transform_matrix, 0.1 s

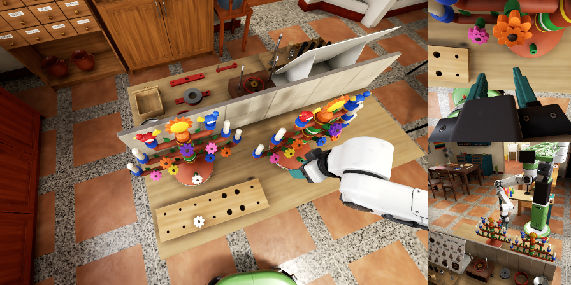R 637 -103 160, 20 9 -98, 44 -90 0, 46. Base. Head -6 65. Camera 502 189 718, 42 -4 -91, -10 -99 0
matrix: 0.875 0.443 0.198 0.637 0.432 -0.897 0.095 -0.103 0.220 0.003 -0.976 0.160; gripper: 0.046
base: 0.000 0.000 0.000
head: -0.101 1.138

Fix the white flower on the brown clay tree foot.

matrix: 0.900 0.413 0.141 0.632 0.408 -0.911 0.067 -0.047 0.156 -0.002 -0.988 0.148
head: -0.099 1.138
